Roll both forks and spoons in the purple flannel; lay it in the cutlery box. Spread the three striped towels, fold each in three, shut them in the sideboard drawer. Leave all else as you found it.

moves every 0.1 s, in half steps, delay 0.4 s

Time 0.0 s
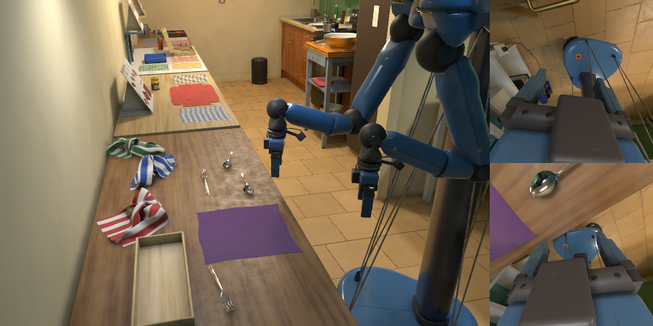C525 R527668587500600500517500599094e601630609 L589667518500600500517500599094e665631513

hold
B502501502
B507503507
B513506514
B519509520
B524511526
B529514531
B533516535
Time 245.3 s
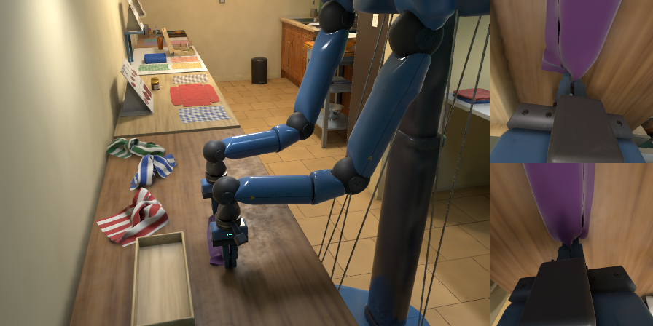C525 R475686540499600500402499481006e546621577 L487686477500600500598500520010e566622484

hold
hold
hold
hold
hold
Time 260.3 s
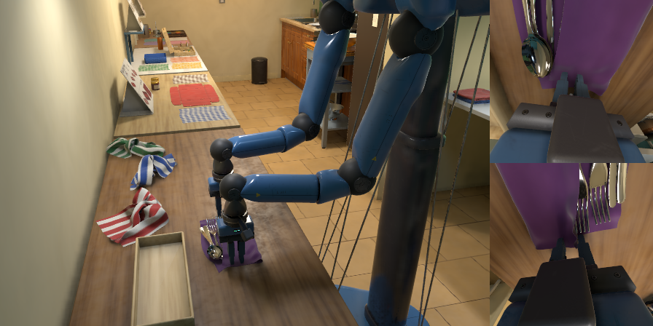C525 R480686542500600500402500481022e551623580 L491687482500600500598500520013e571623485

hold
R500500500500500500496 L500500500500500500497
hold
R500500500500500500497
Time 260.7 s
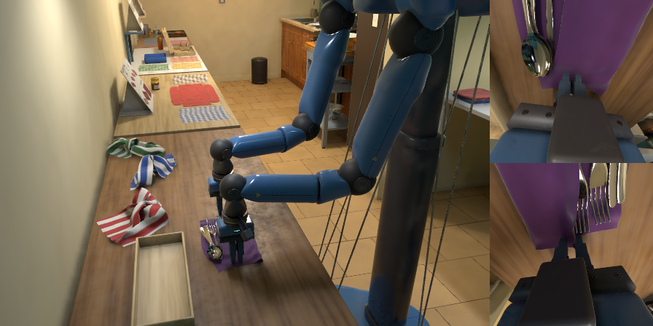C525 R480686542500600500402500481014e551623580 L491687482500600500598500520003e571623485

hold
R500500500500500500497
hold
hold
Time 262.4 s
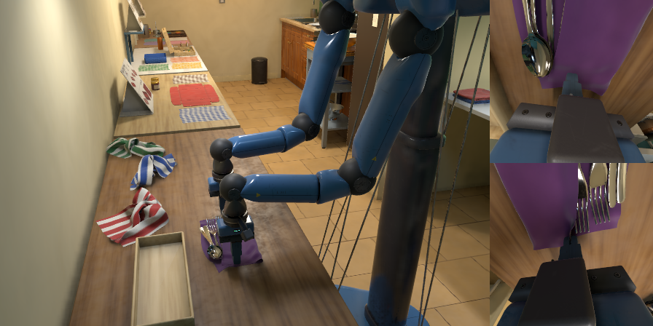C525 R480686542500600500402500481002e551623580 L491687482500600500598500520000e571623485

hold
hold
hold
hold
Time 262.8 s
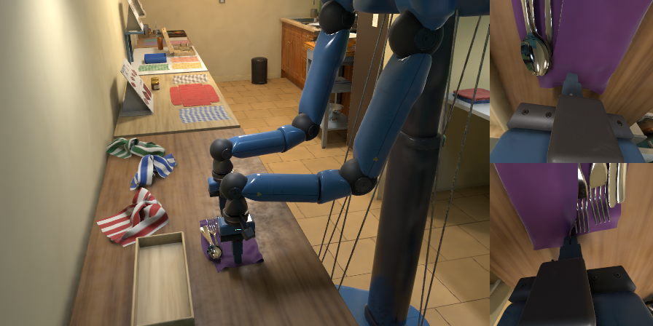C525 R480686542500600500402500481002e551623580 L492686482500600500598500520000e571624485

L500500500500500500540
L500500500500500500540
L500500500500500500540
L500500500500500500540
L500500500502500501531
hold
L500498500500500500500
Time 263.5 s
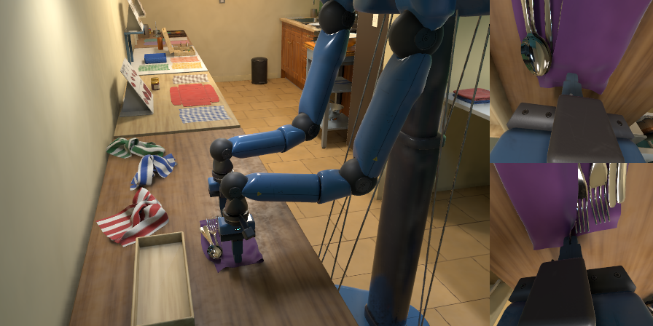C525 R480686542500600500402500481002e551623580 L492686482500600500598500520006e571623485

L500498500
hold
hold
hold
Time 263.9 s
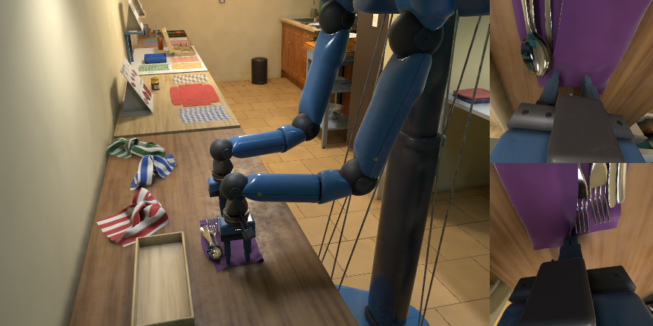C525 R480686542500600500402500481002e551623580 L492686482500600500598500520045e572624485

hold
L500504500
L502506501
L502506501
L499506502
L499504502
hold
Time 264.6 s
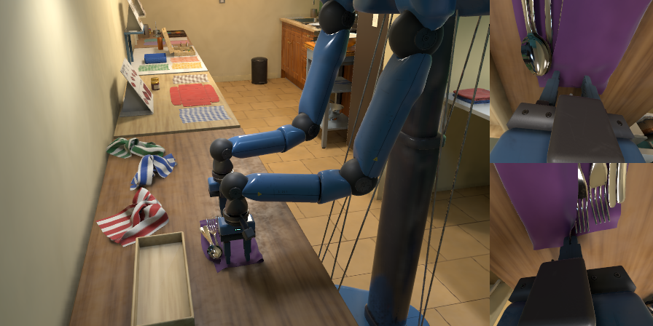C525 R480686542500600500402500481002e551623580 L492686482500600500598500520045e572624485

hold
hold
L500504500500500500496
hold
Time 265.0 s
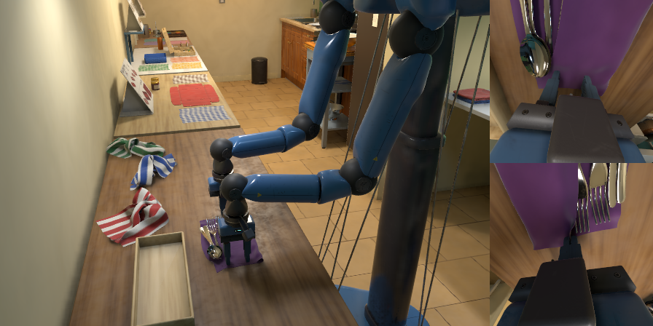C525 R480686542500600500402500481002e551623580 L492687482500600500598500520045e571623485

hold
L500504500500500500505
L500504500500500500505
L502504501500500500505
L502504501500500500505
L501504498500500500505
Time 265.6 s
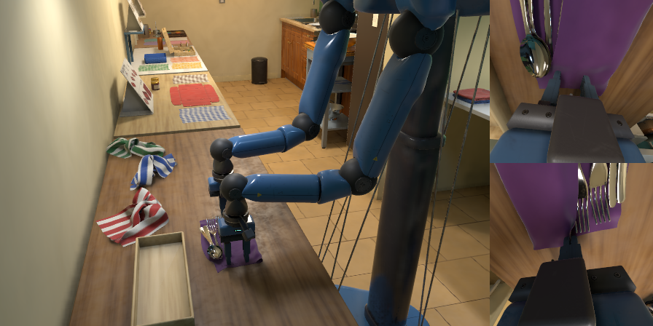C525 R480686542500600500402500481002e551623580 L491687482500600500598500520039e571623485

L501504498500500500505
L500504500500500500505
L500504500500500500505
L500504500500500500505
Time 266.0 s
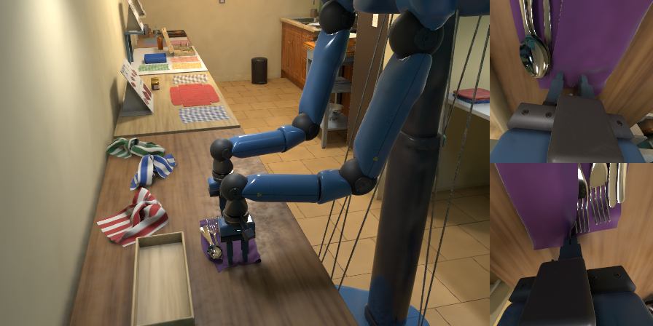C525 R480686542500600500402500481002e551623580 L492687483500600500598500520029e571623485

L500504500500500500505
L500504500500500500505
L500504500500500500505
L501504498500500500505
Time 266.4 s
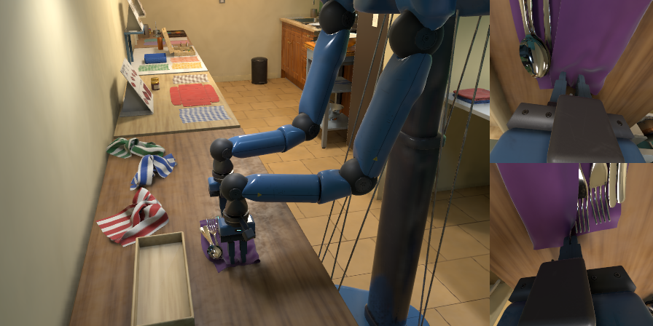C525 R480686542500600500402500481002e551623580 L492687483500600500598500520020e571623485

L500506497500500500505
L498506499500500500505
L500506500500500500505
L501504498500500500505
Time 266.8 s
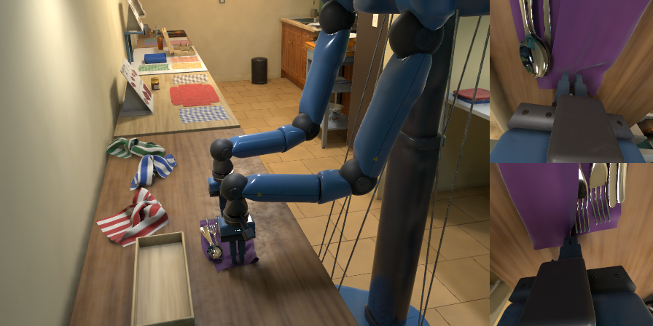C525 R480686542500600500402500481002e551623580 L492687483500600500598500520011e571623485

L501504498500500500505
hold
L502504501500500500505
hold
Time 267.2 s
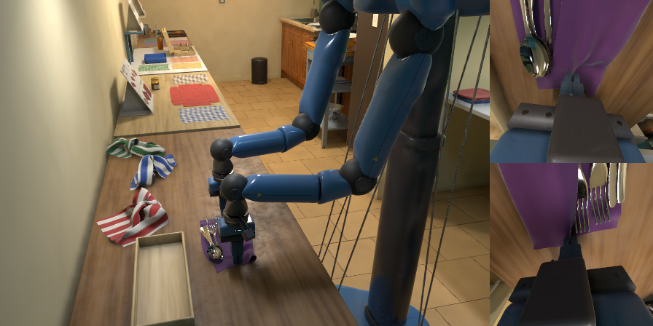C525 R480686542500600500402500481002e551623580 L491687482500600500598500520002e571623485

hold
R500494500 L503500500
R502488501 L503494500
R505482504500500503500 L506482499
R509474504 L510474500499500502500
R516468505498500506500 L516472502497500508500
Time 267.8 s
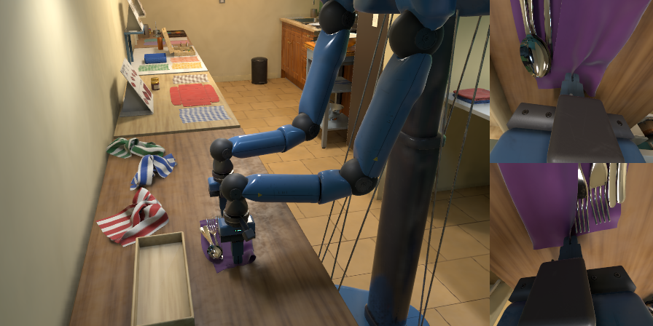C525 R480686542500600500402500481002e551623580 L492687483499600500598501520002e572624485

R524468505498500513500 L519472504498500513500
R530472507496500515500 L526474505498500513500
R532474507496500515500 L531478506496500515500
R534478508498500513500 L530484507496500515500
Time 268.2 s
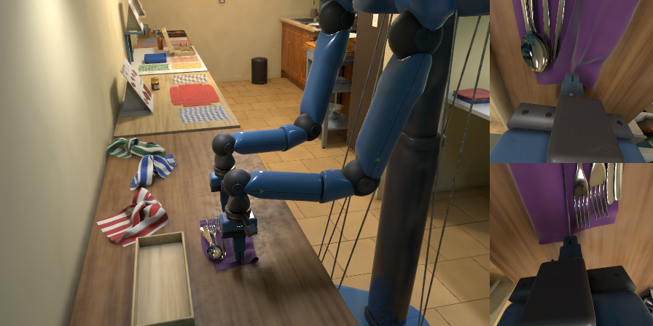C525 R482681543498600500402498481002e553624581 L493683482498600499598502520002e573624485

R534484508498500513500 L530488507498500513500
R535488506498500513500 L532490507498500513500
R537488508498500513500 L534490508498500513500
R538490509498500513500 L534492508498500513500
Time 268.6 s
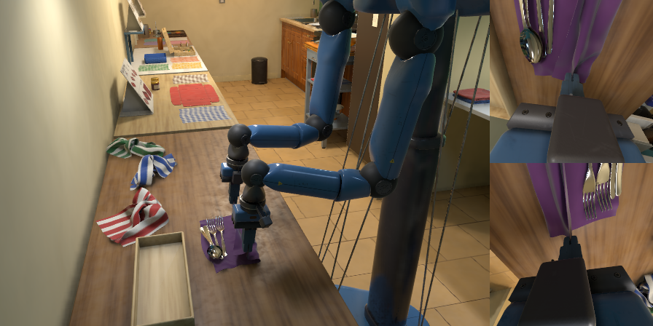C525 R489674544486599497403485481002e566626587 L500677484486599497597515519002e588626486

R540494507498500513500 L534496505498500513500
R540502507498500513500 L534500505498500513500
R537508508496500512500 L532504507498500513500
R537512508496500512500 L532510507498500513500
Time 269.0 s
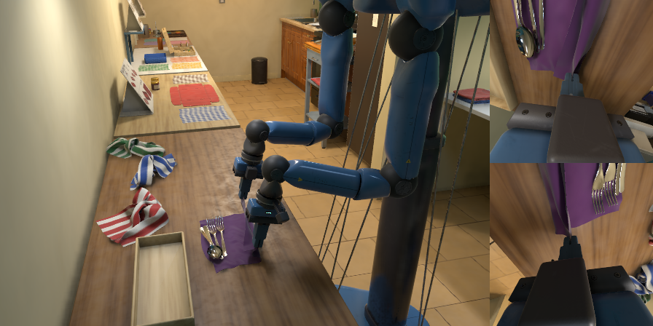C525 R498671546475597495405475481002e577627594 L507675485476597495595525519002e601626486

R537514508498500513500 L532512507498500513500
R535518506498500513500 L530512507499500512500
R532520507497500510500 L526514505497500510500
R528524506498500509500 L524518505497500510500
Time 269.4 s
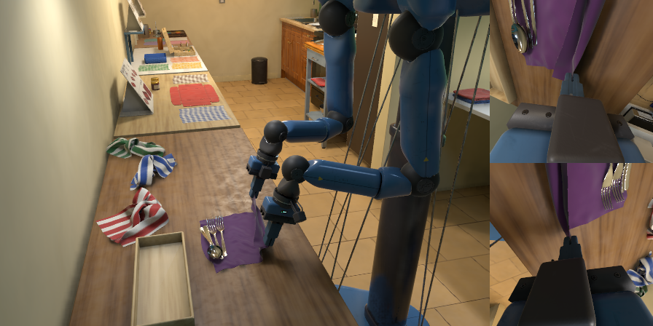C525 R505672547467594493407467482002e584625601 L514676486467594493592533519002e611625485

R525530506497498508500 L522522504498500509500
R522530504498498506500 L519524504500500507500
R518528503498500506500 L515522504499500504500
R510520503 L510516503499500504500
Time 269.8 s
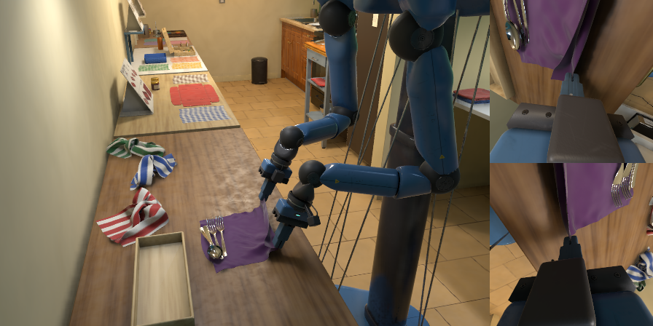C525 R513677549458590492411457483002e592622612 L521679488458590491589543518002e625622482

R504512501499500502500 L506510502
R503506500
hold
hold
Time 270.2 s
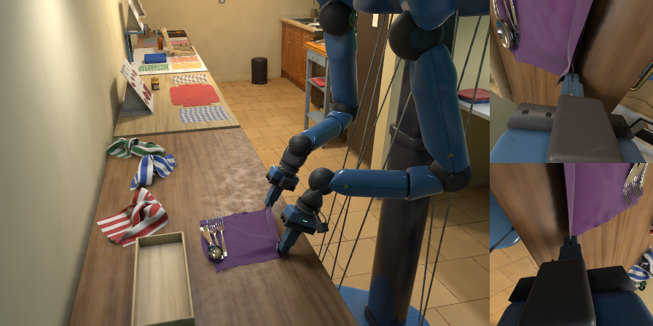C525 R517683550454588490413453483002e594621617 L524684489454588491587547518002e629620480

hold
R500498500502500501528 L500498500500500500533
hold
R500500500 L500500500
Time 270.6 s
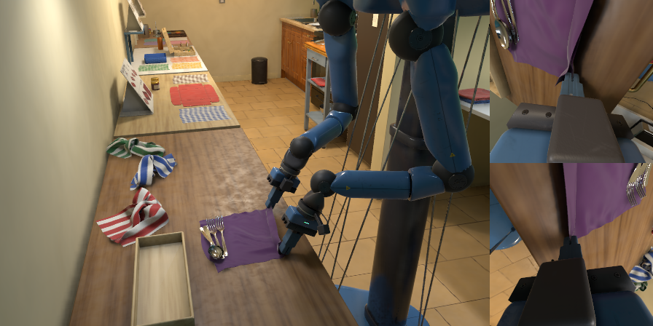C525 R518684550454588490413453483002e594621618 L524685489454588491587547518002e629620480

hold
hold
hold
hold
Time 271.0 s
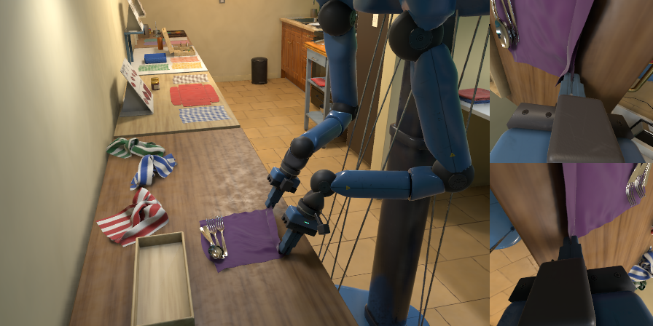C525 R518684550454588491414453483010e593621618 L524684489454588491587547518012e629620480

hold
R510498503 L514500501500500497500
R521494506501500496500 L526496502501500496500
R524486505500500490500 L529486502503496492500
R520474503502500484500 L526474499507492488500
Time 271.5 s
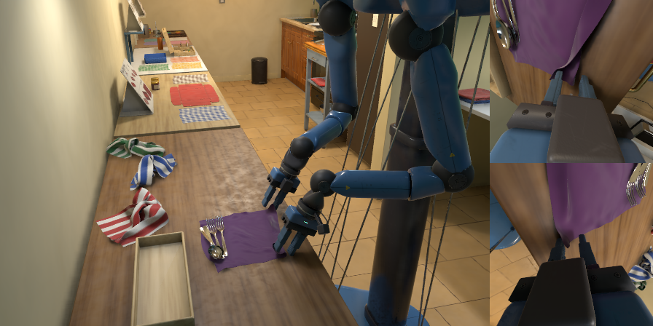C525 R518684550454588491414453483030e593621618 L524684489454588491586547518035e629620480

R507458498506500479500 L517458490510484480500
R492448494505500476500 L504446481514478475500
R483458490505502476500 L494454475514474478500
R476474485504502481500 L489468472510470483500
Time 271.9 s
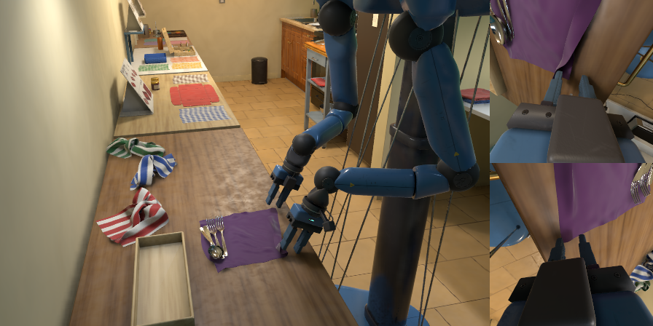C525 R522681551460591492410459483030e594620619 L530681489460591492589541521035e632619480

R467484478504502485500 L478478463510466487500
R459488472503502490500 L465482456507464490500
R450490463502502491500 L454484451507464490500
R444492458503502490500 L448486449507464490500
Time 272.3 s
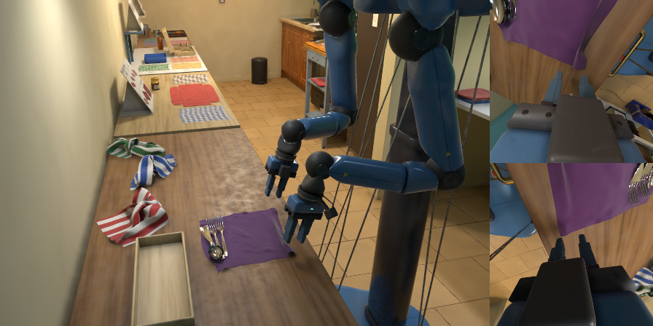C525 R519672549476597495405475482030e589624608 L530671484476597495587524542035e624622486

R441494456503502490500 L441488448507462490500
R442494454502502491500 L439490452506464492500
R446494455502502491500 L441492458508464493500
R452496457500502490500 L446494465508464493500
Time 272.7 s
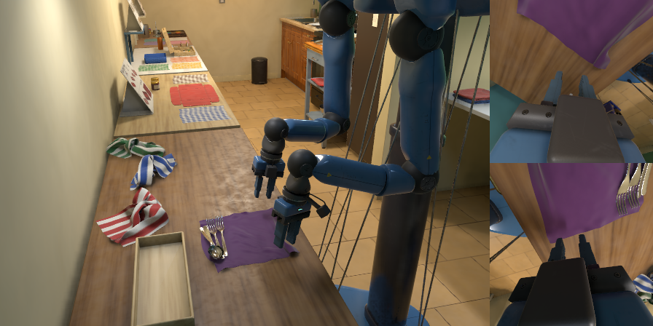C525 R510670542482598497403482483030e581626599 L522668475483598495576516563035e612625488

R459498462500502493500 L450498473505464494500
R462500464501502496500 L453500480504464495500
R465504466501504496500 L456500482502462497500
R467506468501504496500 L458502483502462497500
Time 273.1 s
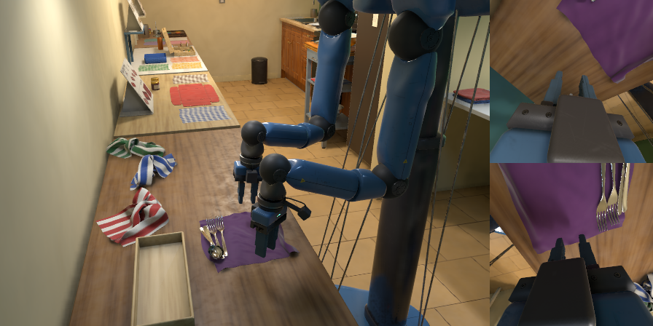C525 R496669531491600498402491484030e562625582 L507666464492600498553506585035e588626484

R468508466500504497500 L458506486502462497500
R470510467500504497500 L460508487501464498500
R471512468500504497500 L461508488501464498500
R473512470500504497500 L463510490502464497500
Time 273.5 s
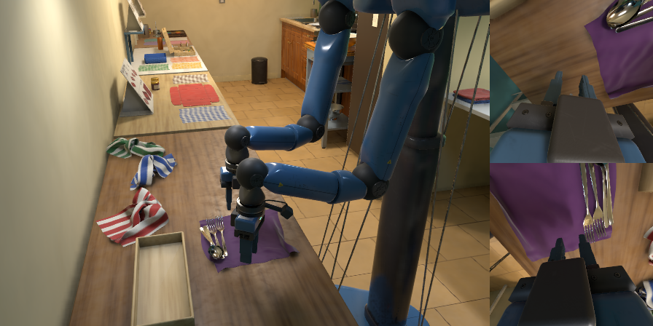C525 R489670524495600499401495487030e554623576 L498667460495600499529503596035e578625482

R479512472500502497500 L467512490502466497500
R482512477500502497500 L473512492501472498500
R489510484 L481508496500480500500
R494506491500502500500 L488504499500488500500
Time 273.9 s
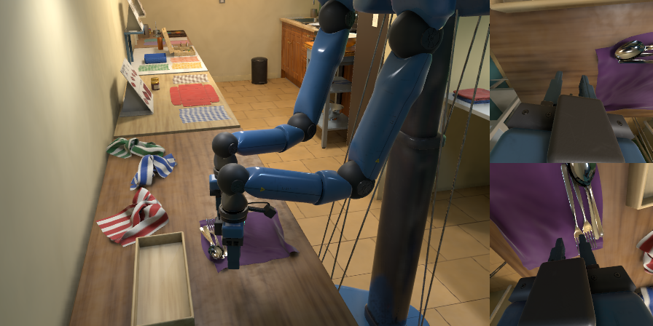C525 R482672517498600500401498490030e546619569 L489669457498600499501501600035e568622479

hold
R500498500500500500500
L502498501500500500500
hold
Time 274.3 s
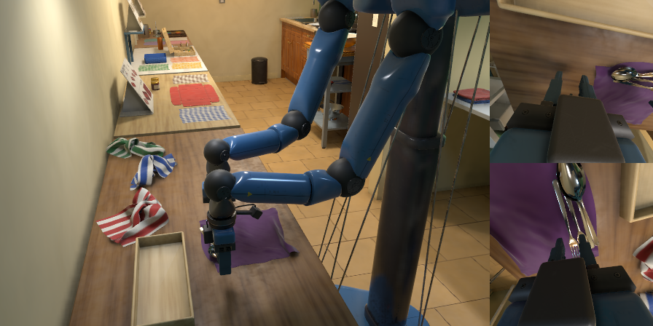C525 R479675512500600500400500491030e540616564 L484671456500600500482500598035e561619477

R501500498500500500485 L500500500
R502504497
R504510495500498500500
R506516495500496500500
R510520493500494500500
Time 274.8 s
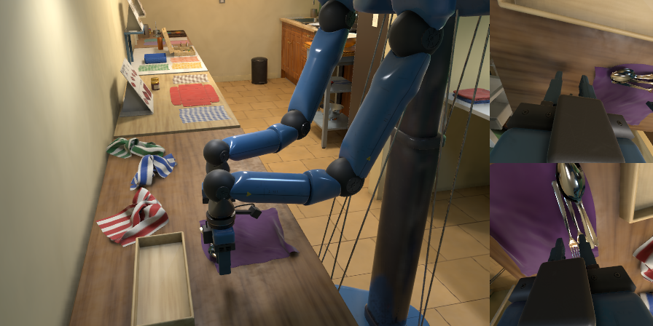C525 R478675512500600500400500491030e540615564 L483671456500600500480500598035e560619477

R509524494500492500500
R506524495500494500500
R502522497500496500500
R501520498
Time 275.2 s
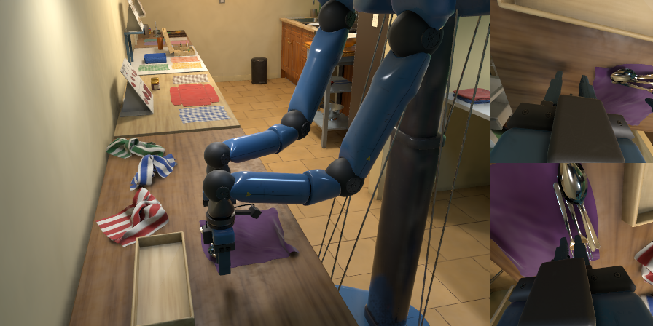C525 R479677511500600500401500490015e540615563 L483671456500600500481500598035e560619477

R500518500
R500516500
R500512500
R500506500
